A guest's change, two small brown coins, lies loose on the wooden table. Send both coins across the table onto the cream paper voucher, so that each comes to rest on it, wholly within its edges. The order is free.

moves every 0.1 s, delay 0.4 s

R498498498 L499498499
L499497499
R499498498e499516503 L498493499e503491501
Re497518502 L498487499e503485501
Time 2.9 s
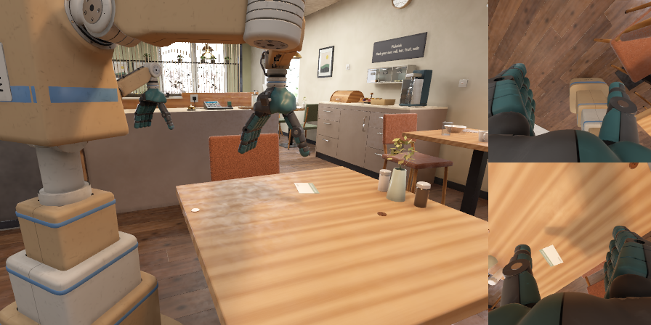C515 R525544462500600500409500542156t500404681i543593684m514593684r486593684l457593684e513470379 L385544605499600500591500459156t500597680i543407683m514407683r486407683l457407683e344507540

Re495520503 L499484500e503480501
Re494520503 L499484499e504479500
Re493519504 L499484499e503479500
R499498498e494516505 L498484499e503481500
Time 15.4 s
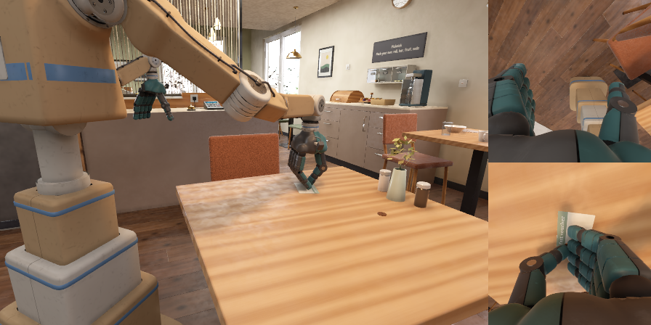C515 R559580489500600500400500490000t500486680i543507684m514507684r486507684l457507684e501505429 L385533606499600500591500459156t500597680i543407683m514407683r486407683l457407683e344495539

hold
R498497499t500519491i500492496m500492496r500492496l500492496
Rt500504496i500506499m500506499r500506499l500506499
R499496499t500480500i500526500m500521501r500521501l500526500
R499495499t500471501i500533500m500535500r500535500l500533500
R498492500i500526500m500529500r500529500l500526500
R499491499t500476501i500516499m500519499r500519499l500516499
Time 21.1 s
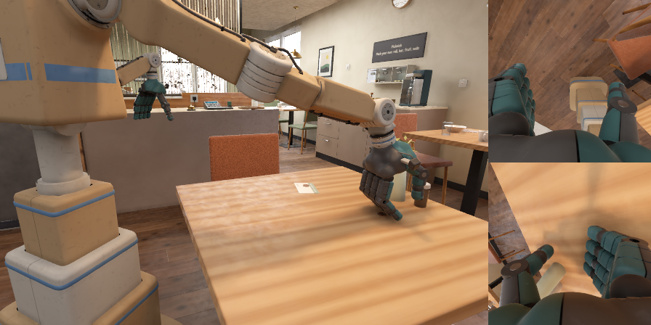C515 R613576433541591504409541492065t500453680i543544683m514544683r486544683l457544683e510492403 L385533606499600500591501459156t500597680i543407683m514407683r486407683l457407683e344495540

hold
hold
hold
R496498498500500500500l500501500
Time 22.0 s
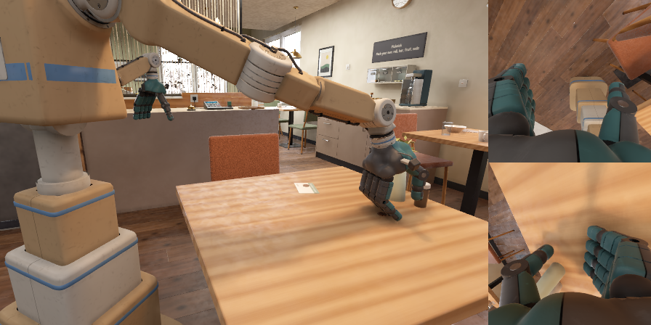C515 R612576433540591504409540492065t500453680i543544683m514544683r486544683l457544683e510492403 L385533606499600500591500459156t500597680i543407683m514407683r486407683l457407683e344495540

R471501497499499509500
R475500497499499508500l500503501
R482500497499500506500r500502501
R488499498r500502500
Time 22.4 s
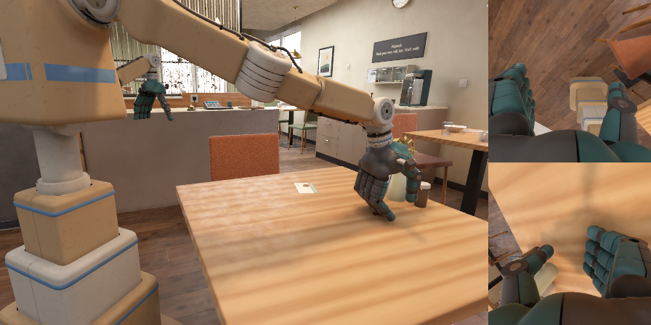C515 R606577432534594503406534492064t500453680i543543683m514543683r486543683l457543683e509492399 L385533606499600500591500459156t500597680i543407683m514407683r486407683l457407683e344495540

R492498499500500502500r500501500
R495498499
hold
Rl500501500
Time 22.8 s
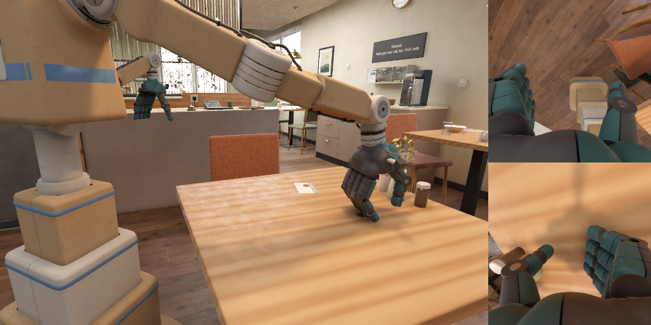C515 R597578431523597502403523491065t500453680i543544684m514544684r486544684l457544684e508491394 L385533605499600500591501459156t500597680i543407683m514407683r486407683l457407683e344495540

hold
Rt500501500m500499500r500499500l500500501
R498497499t500506500i500494500m500494500r500494500l500494500
R498495499t500512500i500488500m500488500r500488500l500488500
R498493499t500512500i500488500m500488500r500488500l500488500
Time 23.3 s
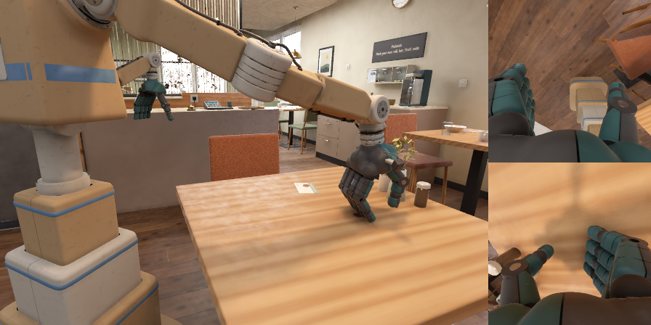C515 R595578430521598502403521491065t500453680i543544684m514544684r486544684l457544684e508491393 L385533606499600500591501459156t500597680i543407683m514407683r486407683l457407683e344495540

R498492500t500512500i500487500m500487500r500487500l500487500
R497492499500500501500t500513500i500487500m500487500r500487500l500487500
R494492498499500503500t500509500i500494500m500494500r500494500l500494500
R490493498499500508500t500507498i500497499m500497499r500497499l500497499
R486496498499500513500t500503500i500497500m500497500r500497500l500497500
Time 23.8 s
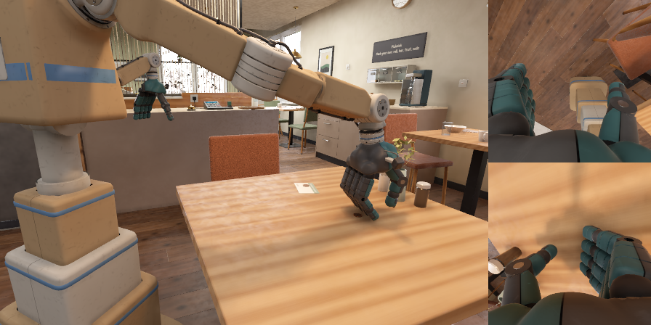C515 R595577431521598502403521491045t500462681i543533684m514533684r486533684l457533684e508491393 L385533606499600500591501459156t500597680i543407683m514407683r486407683l457407683e344495540

R481499498499500513500t500502500i500499500m500499500r500499500l500499500
R477503498499500509500t500509497i500496499m500496499r500496499l500496499
R479504497499501505500t500502500i500498500m500498500r500498500l500498500
R484503497t500503500
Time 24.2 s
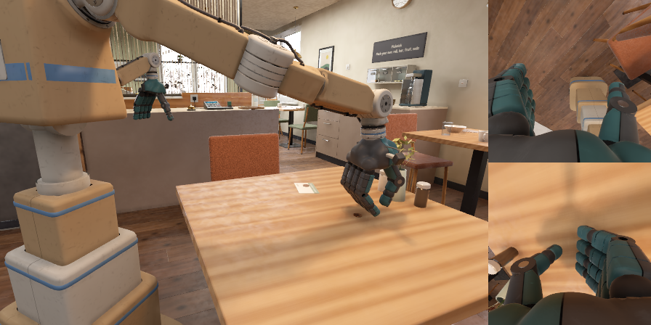C515 R592575430512599501401512490027t500472680i543525683m514525683r486525683l457525683e509489394 L385533605499600500591501459156t500597680i543407683m514407683r486407683l457407683e344495540

R489500498t500507498i500496499m500496499r500496499l500496499
Rt500501500i500499500m500499500r500499500l500499500
Rt500505498i500497499m500497499r500497499l500497499
Rt500497502i500501501m500501501r500501501l500501501
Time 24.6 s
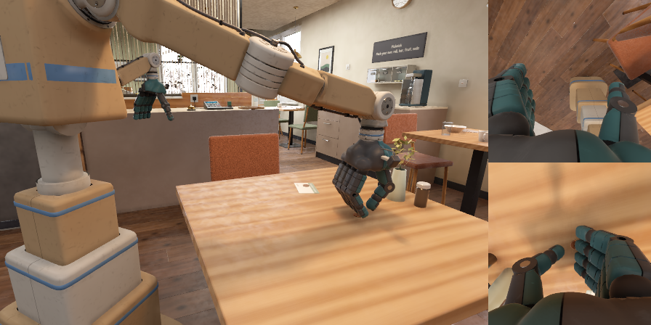C515 R584577429501600500400501491020t500476679i543522683m514522683r486522683l457522683e509490397 L385533605499600500591501459156t500597680i543407683m514407683r486407683l457407683e344495540

hold
R497498499
R496499499i500501500m500501500r500501500l500501500
R495500499t500499500
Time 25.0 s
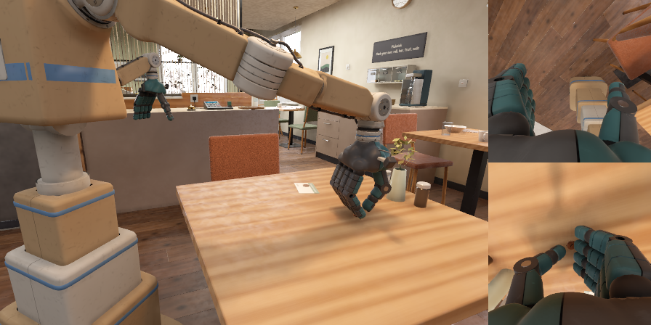C515 R583578429501600500400500491015t500479679i543519683m514519683r486519683l457519683e509490394 L385533606499600500591501459156t500597680i543407683m514407683r486407683l457407683e344495540

R495501499501499501500
R495501500
R495500500500500500500
R495501499
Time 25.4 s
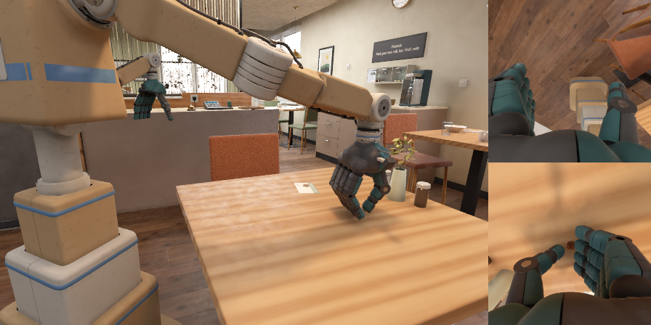C515 R582578429500600500400500491019t500476680i543521684m514521684r486521684l457521684e509491394 L385533606499600500591501459156t500597680i543407683m514407683r486407683l457407683e344495540

R497502499
R498503499
R498498499
R497497499
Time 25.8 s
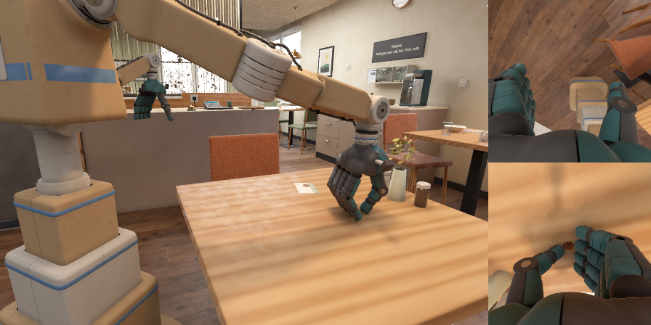C515 R581579430500600500400500490019t500476680i543521683m514521683r486521683l457521683e508491394 L385533606499600500591501459156t500597680i543407683m514407683r486407683l457407683e344495540

hold
hold
Rt500499501
hold
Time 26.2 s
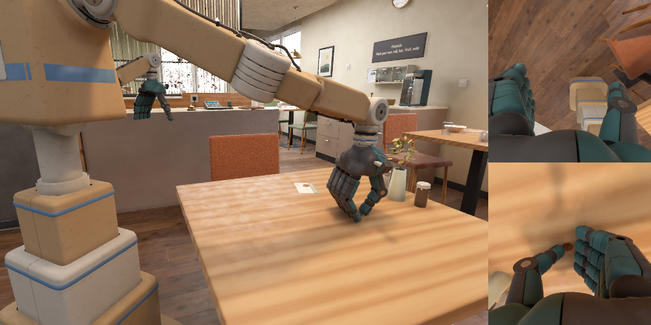C515 R580580429500600500400500490019t500476680i543521683m514521683r486521683l457521683e508492394 L385533606499600500591500459156t500597680i543407683m514407683r486407683l457407683e344495540

Rt500500501i500499500m500499500r500499500l500499500
R499498499t500505500i500495500m500495500r500495500l500495500
R499499499
Rt500505500i500495500m500495500r500495500l500495500
Rt500505500i500495500m500495500r500495500l500495500
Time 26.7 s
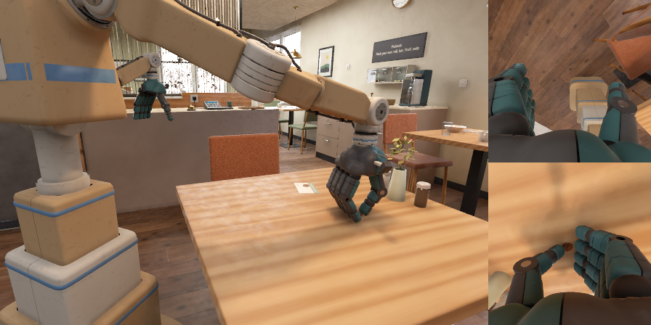C515 R580580429500600500400500490019t500476680i543521683m514521683r486521683l457521683e508492394 L385533606499600500591500459156t500597680i543407683m514407683r486407683l457407683e344495540

Rt500505500i500495500m500495500r500495500l500495500
Rt500505500i500495500m500495500r500495500l500495500
Rt500505500i500495500m500495500r500495500l500495500
Rt500505500i500495500m500495500r500495500l500495500
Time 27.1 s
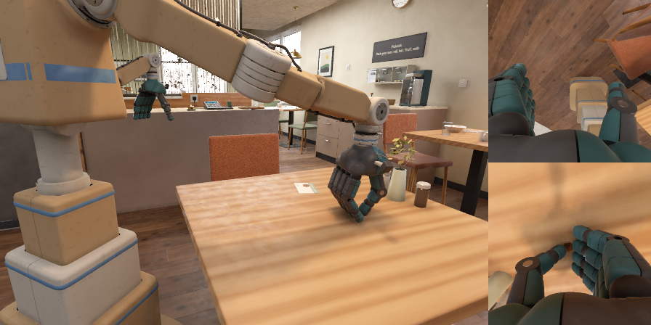C515 R581580430500600500400500490010t500480680i543516683m514516683r486516683l457516683e508492394 L385533606499600500591501459156t500597680i543407683m514407683r486407683l457407683e344495540

Rt500505500
Rt500502499i500499500m500499500r500499500l500499500
Rt500508497i500497499m500497499r500497499l500497499
Rt500515493i500494497m500494497r500494497l500494497
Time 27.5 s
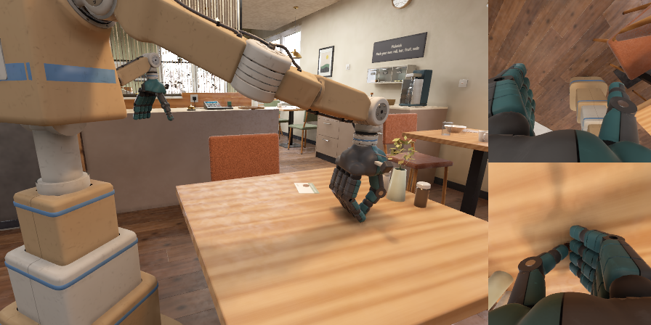C515 R581580430500600500400500490000t500485680i543509683m514509683r486509683l457509683e508492394 L385533606499600500591501459156t500597680i543407683m514407683r486407683l457407683e344495540

Rt500521489i500491496m500491496r500491496l500491496
hold
hold
R495497503
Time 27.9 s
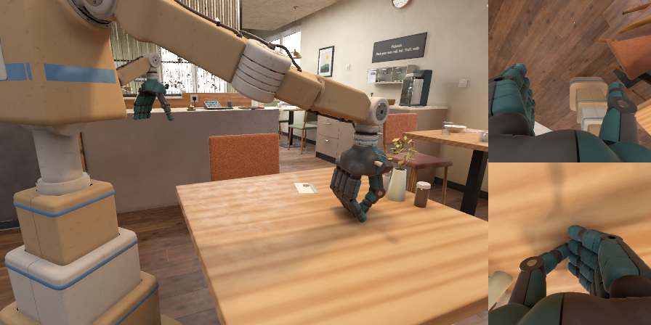C515 R581580430500600500400500490000t500486680i543508684m514508684r486508684l457508684e508492394 L385533606499600500591501459156t500597680i543407683m514407683r486407683l457407683e344495540

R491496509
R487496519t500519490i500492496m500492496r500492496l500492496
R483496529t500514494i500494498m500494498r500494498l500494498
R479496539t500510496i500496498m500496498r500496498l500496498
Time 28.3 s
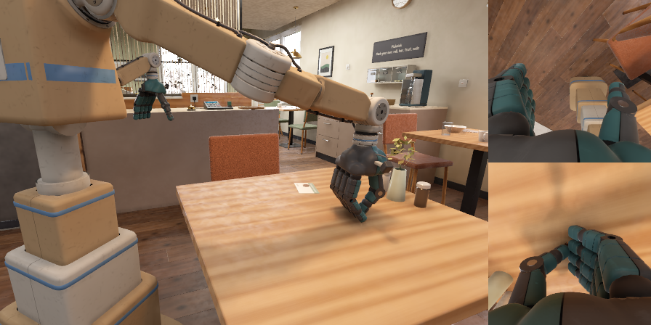C515 R581580430500600500400500490000t500487680i543508683m514508683r486508683l457508683e508492394 L385533606499600500591501459156t500597680i543407683m514407683r486407683l457407683e344495540

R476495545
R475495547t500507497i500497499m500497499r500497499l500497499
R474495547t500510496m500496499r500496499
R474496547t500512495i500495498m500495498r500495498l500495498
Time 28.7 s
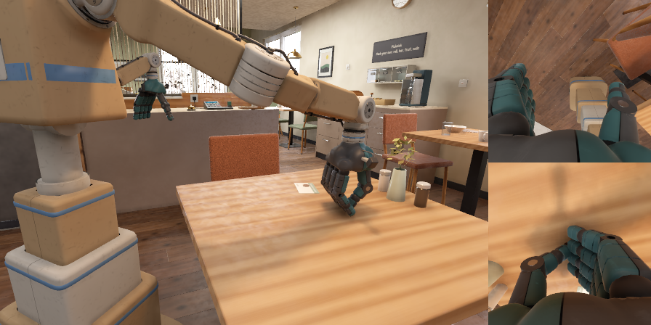C515 R575580440500600500400500490000t500490679i543506683m514506683r486506683l457506683e507494394 L385533606499600500591501459156t500597680i543407683m514407683r486407683l457407683e344495540

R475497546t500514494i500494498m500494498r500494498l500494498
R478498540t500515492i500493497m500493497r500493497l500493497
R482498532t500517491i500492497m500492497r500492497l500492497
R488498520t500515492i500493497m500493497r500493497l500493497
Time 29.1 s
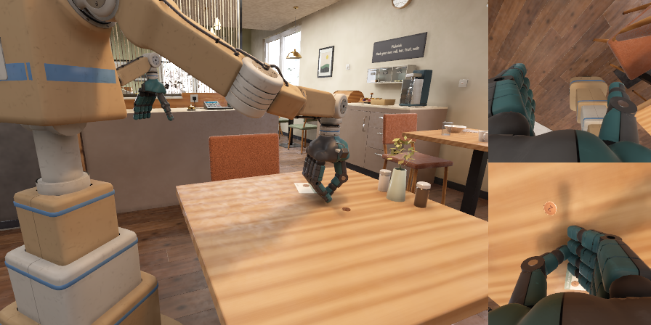C515 R565578460500600500400500490000t500490679i543506683m514506683r486506683l457506683e505500401 L385533606499600500591501459156t500597680i543407683m514407683r486407683l457407683e344495540

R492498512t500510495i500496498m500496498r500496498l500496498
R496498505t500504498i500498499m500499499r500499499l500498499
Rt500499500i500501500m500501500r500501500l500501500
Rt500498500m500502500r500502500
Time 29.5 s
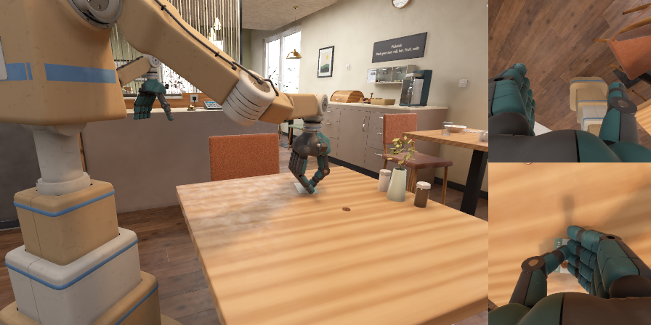C515 R556578477500600500400500490000t500491678i543505683m514505683r486505683l457505683e501506414 L385533606499600500591501459156t500597680i543407683m514407683r486407683l457407683e344495539

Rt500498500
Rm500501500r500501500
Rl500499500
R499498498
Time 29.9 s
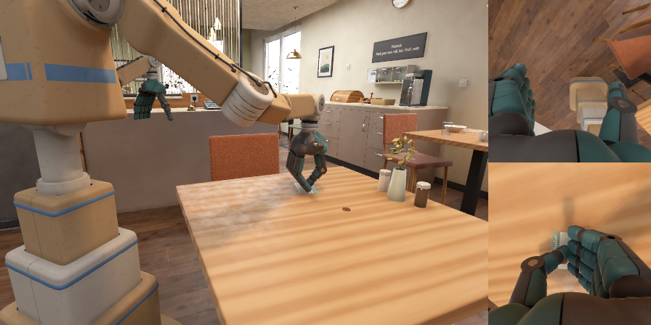C515 R555578479500600500400500490000t500490679i543507683m514507683r486507683l457507683e501506415 L385533605499600500591501459156t500597680i543407683m514407683r486407683l457407683e344495539

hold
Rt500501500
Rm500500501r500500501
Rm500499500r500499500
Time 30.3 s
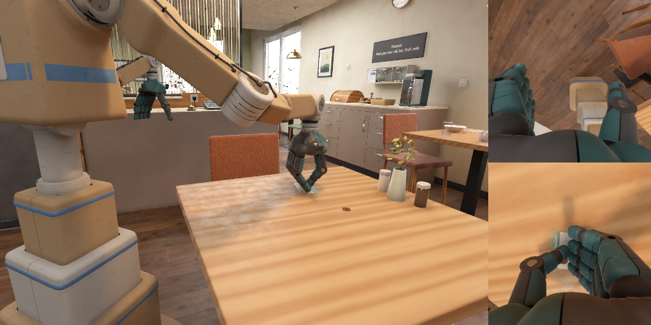C515 R555578479500600500400500490000t500488679i543507683m514507683r486507683l457507683e501506415 L385533606499600500591500459156t500597680i543407683m514407683r486407683l457407683e344495539

hold
R499496497t500500501i500501500m500501500r500501500l500501500
R501494494t500494501i500506500m500506500r500506500l500506500
R505492488t500489501i500512500m500512500r500512500l500512500
R509490480t500487501i500513500m500513500r500513500l500513500
R512490472
R516492464t500494500
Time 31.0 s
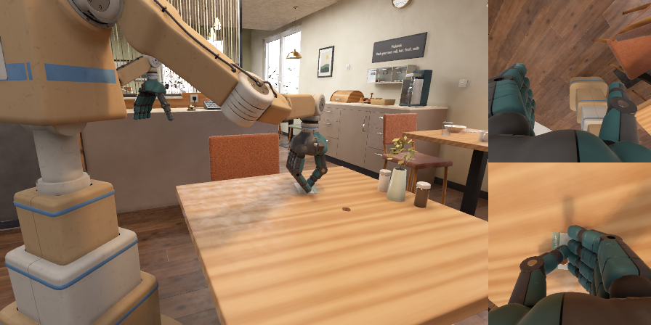C515 R556578478500600500400500490000t500488679i543507683m514507683r486507683l457507683e501506414 L385533606499600500591501459156t500597680i543407683m514407683r486407683l457407683e344495539

R519495460
R519497459t500499500
R519499460
R519501460
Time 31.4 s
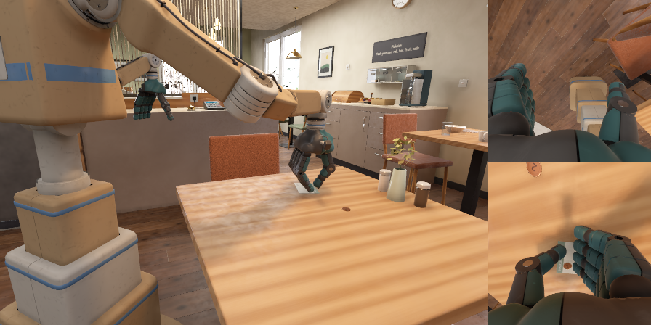C515 R560575470500600500400500490016t500478680i543520683m514520683r486520683l457520683e504502408 L385533606499600500591500459156t500597680i543407683m514407683r486407683l457407683e344495539

R517502464500501499500
R513502469
R509501477
R505500485
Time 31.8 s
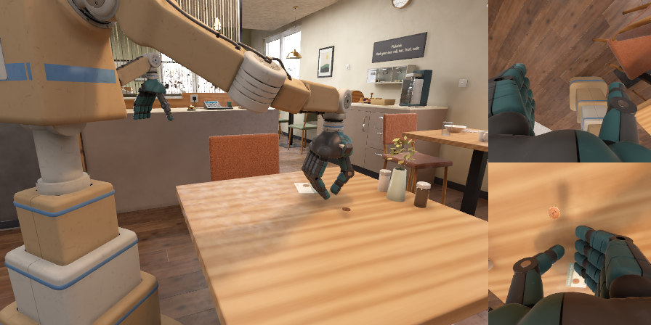C515 R569575451499600500400499490020t500476680i543521683m514521683r486521683l457521683e507495397 L385533605499600500591500459156t500597680i543407683m514407683r486407683l457407683e344495540

R502498493
R500497497
hold
hold
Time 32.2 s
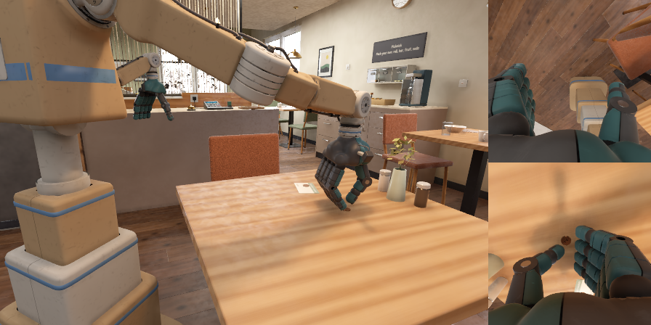C515 R575577440500600500400500491020t500476680i543521683m514521683r486521683l457521683e507493394 L385533605499600500591500459156t500597680i543407683m514407683r486407683l457407683e344495540

hold
R498498499
hold
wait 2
R498499500
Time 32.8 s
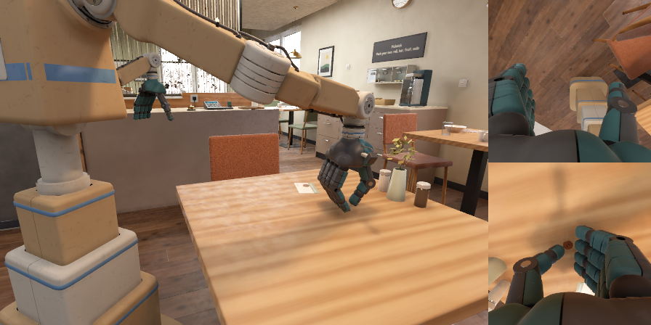C515 R576577438500600500400500491020t500476680i543521683m514521683r486521683l457521683e507492393 L385533606499600500591501459156t500597680i543407683m514407683r486407683l457407683e344495540

R498500501
R499501501500499500500
R499502501
R498503501
R498503499
R498503498
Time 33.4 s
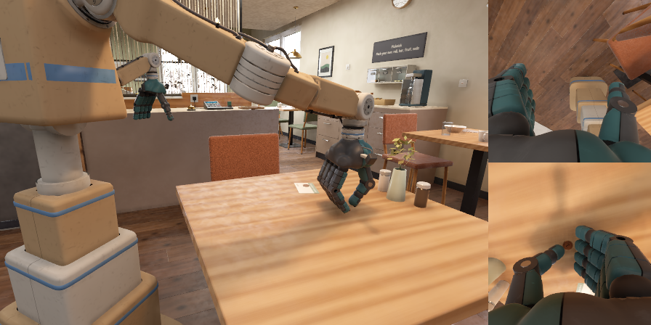C515 R576578439500600500400500491020t500476680i543521683m514521683r486521683l457521683e507493393 L385533606499600500591501459156t500597680i543407683m514407683r486407683l457407683e344495540

R498503499
R498498499
hold
hold
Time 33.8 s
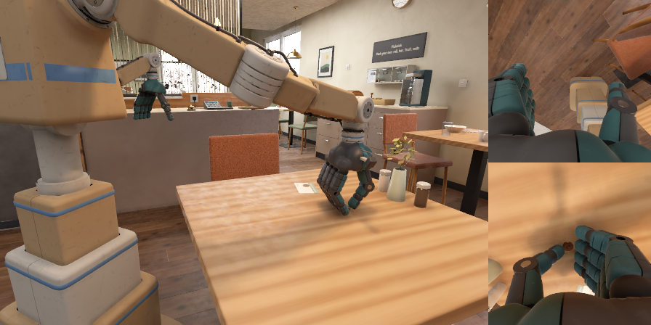C515 R576580439500600500400500490020t500476680i543521683m514521683r486521683l457521683e507494395 L385533606499600500591501459156t500597680i543407683m514407683r486407683l457407683e344495540

hold
hold
Rt500499501
Rt500501501i500498500m500498500r500498500l500498500
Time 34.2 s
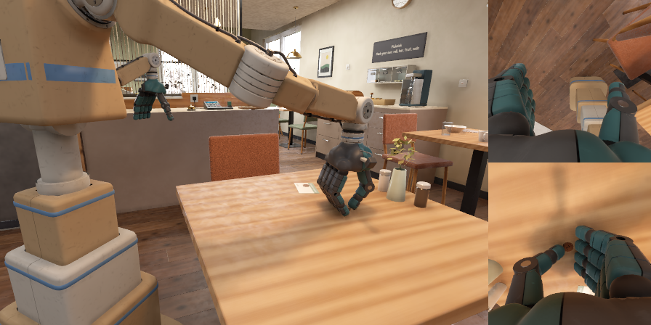C515 R576580439500600500400500490019t500476680i543521683m514521683r486521683l457521683e507494395 L385533606499600500591500459156t500597680i543407683m514407683r486407683l457407683e344495540

Rt500504500i500496500m500496500r500496500l500496500
Rt500505500i500496500m500496500r500496500l500496500
R498499500t500505500i500496500m500496500r500496500l500496500
Rt500505500i500496500m500496500r500496500l500496500
Rt500505500i500496500m500496500r500496500l500496500
Rt500505500i500496500m500496500r500496500l500496500
Rt500505500i500496500m500496500r500496500l500496500
Rt500505500i500496500m500496500r500496500l500496500
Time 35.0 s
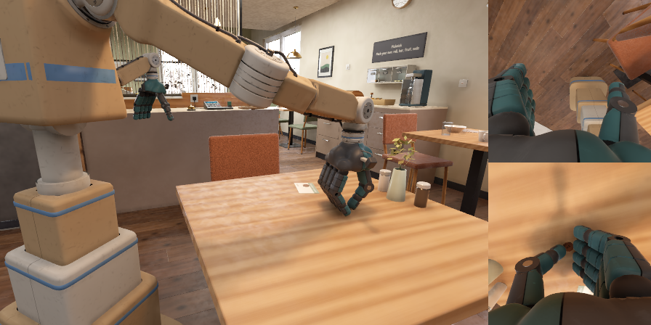C515 R576580439500600500400500490012t500479680i543517683m514517683r486517683l457517683e507494395 L385533606499600500591501459156t500597680i543407683m514407683r486407683l457407683e344495540

Rt500505500i500496500m500496500r500496500l500496500
Rt500501500i500501500m500501500r500501500l500501500
Rt500505498i500498499m500498499r500498499l500498499
Rt500512494i500495498m500495498r500495498l500495498
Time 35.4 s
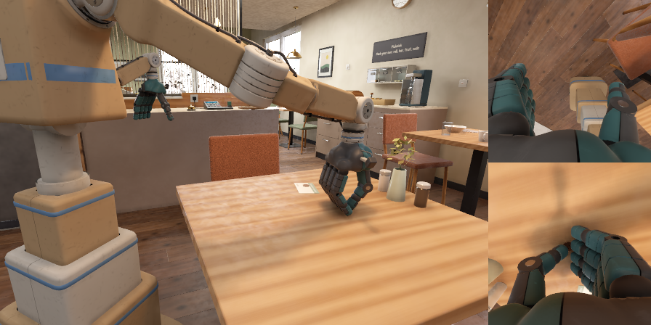C515 R576580439500600500400500490003t500484680i543513683m514513683r486513683l457513683e507494396 L385533606499600500591501459156t500597680i543407683m514407683r486407683l457407683e344495540

Rt500519491i500491497m500491497r500491497l500491497
Rt500520490i500491497m500491497r500491497l500491497
hold
hold
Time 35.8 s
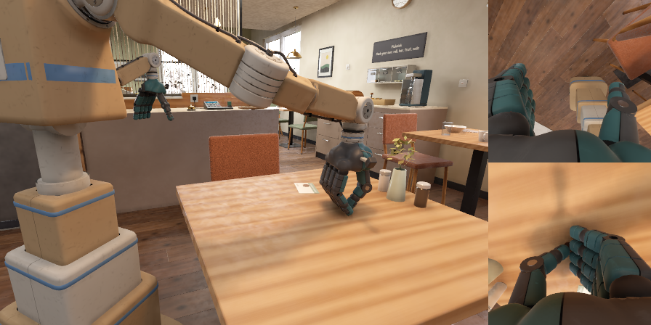C515 R576580439500600500400500490000t500487680i543511683m514511683r486511683l457511683e507494396 L385533606499600500591501459156t500597680i543407683m514407683r486407683l457407683e344495540

R496497502
R494496506
R490495514
R486495523
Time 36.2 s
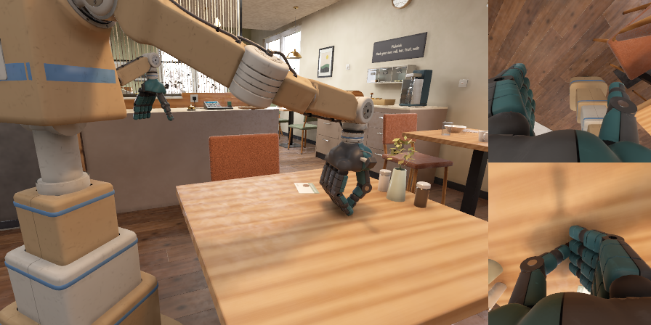C515 R576580439500600500400500490000t500488680i543510683m514510683r486510683l457510683e507494396 L385533606499600500591500459156t500597680i543407683m514407683r486407683l457407683e344495540

R483495531
R480495536
R479495538
R478497538
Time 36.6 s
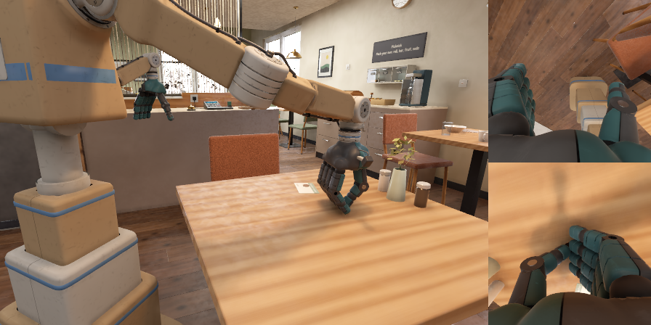C515 R573580444500600500400500490000t500488680i543510683m514510683r486510683l457510683e506496396 L385533605499600500591501459156t500597680i543407683m514407683r486407683l457407683e344495540

R479497539
R480498537
R482498531
R485498525
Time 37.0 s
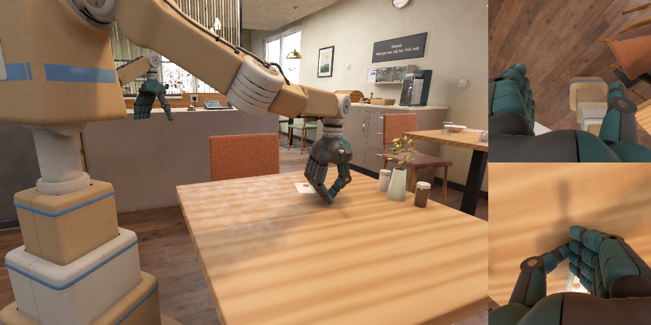C515 R566579457500600500400500490000t500488680i543510683m514510683r486510683l457510683e505499401 L385533606499600500591501459156t500597680i543407683m514407683r486407683l457407683e344495540

R489497517
R493498509
R497498503
hold
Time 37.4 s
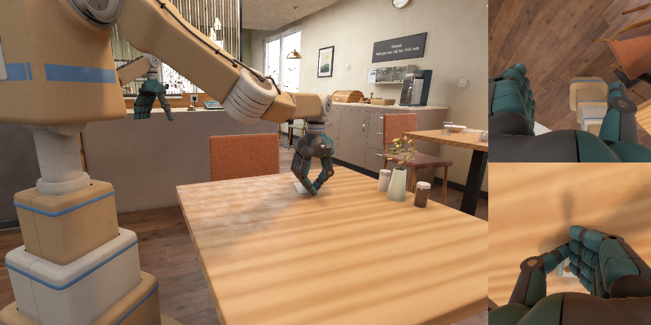C515 R558579473500600500400500490000t500488680i543510683m514510683r486510683l457510683e502505411 L385533606499600500591501459156t500597680i543407683m514407683r486407683l457407683e344495540

hold
hold
R498498499500501500500
R498499499
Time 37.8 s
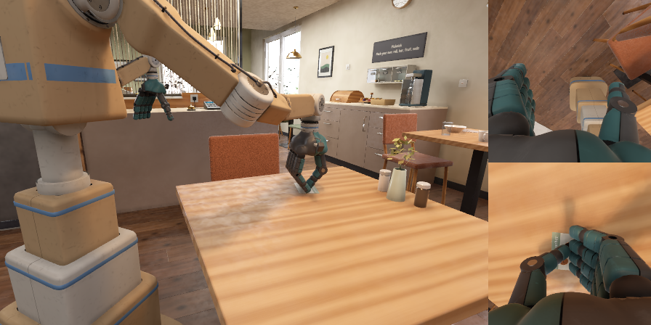C515 R556579479500600500400500490000t500488680i543510683m514510683r486510683l457510683e501506415 L385533606499600500591501459156t500597680i543407683m514407683r486407683l457407683e344495539

R499501499
R499501499
R498501500
R498501500
R498498499
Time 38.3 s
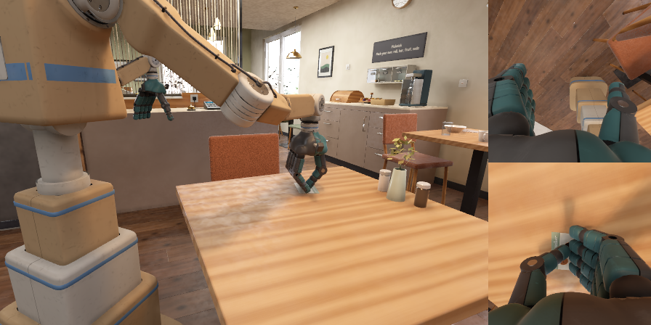C515 R555579479500600500400500491000t500488680i543510683m514510683r486510683l457510683e501506415 L385533606499600500591500459156t500597680i543407683m514407683r486407683l457407683e344495539

hold
R499498499
hold
hold
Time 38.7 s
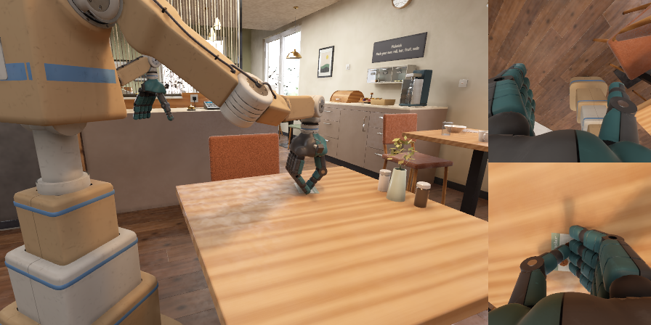C515 R556580479500600500400500491000t500488680i543510683m514510683r486510683l457510683e501507415 L385533606499600500591500459156t500597680i543407683m514407683r486407683l457407683e344495539

hold
R499497499
Rt500513493i500496497m500496497r500496497l500496497
R499496499t500497498i500508499m500506499r500508499l500508499
R498495500t500484501i500513500m500511500r500513500l500513500
R498493500t500482501i500515500m500518500r500515500l500515500
R498491499t500481502i500514501m500514501r500514501l500514501
R497490497
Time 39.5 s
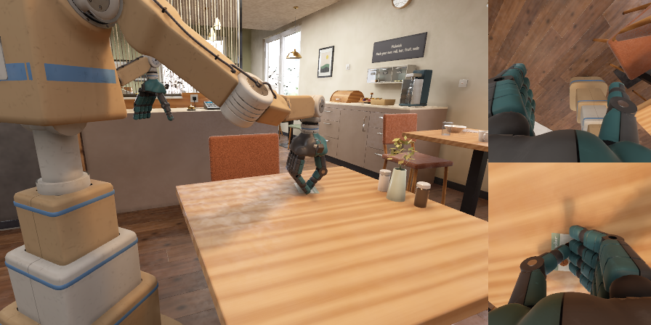C515 R556580479500600500400500491000t500488679i543510683m514510683r486510683l457510683e501506415 L385533606499600500591501459156t500597680i543407683m514407683r486407683l457407683e344495539

R493488496
R486482492
R478477489
R474476486
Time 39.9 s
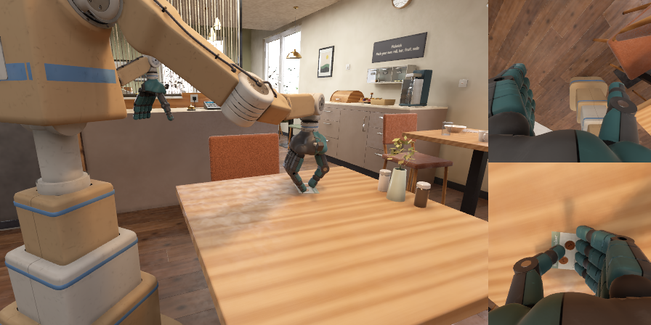C515 R555578479500600500400500491024t500475680i543525683m514525683r486525683l457525683e501506414 L385533606499600500591500459156t500597680i543407683m514407683r486407683l457407683e344495539

R472477485
R475481487
R480485489
R487489493
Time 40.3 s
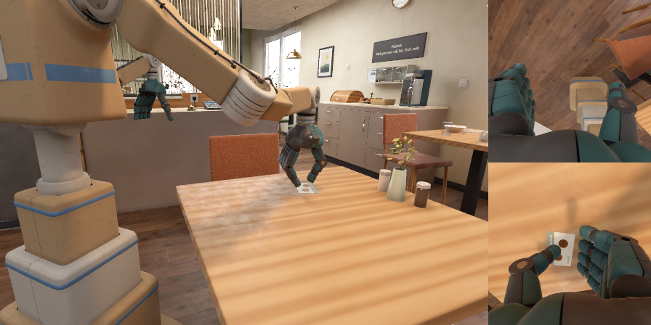C515 R550571476501600500400501491035t500468680i543529684m514529684r486529684l457529684e502505406 L385533606499600500591500459156t500597680i543407683m514407683r486407683l457407683e344495540

R492493495
R495496498
R498497499
hold
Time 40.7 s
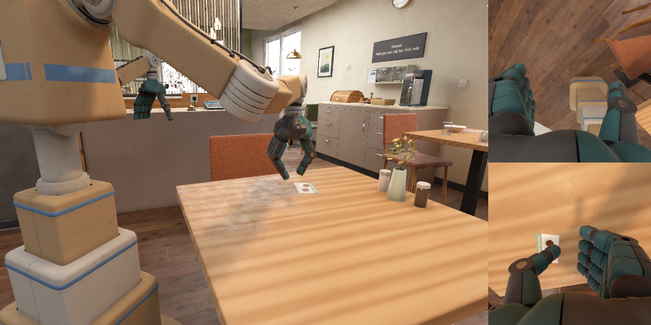C515 R539563470501600500400501491035t500468680i543529684m514529684r486529684l457529684e503500394 L385533606499600500591500459156t500597680i543407683m514407683r486407683l457407683e344495540

hold
hold
hold
hold
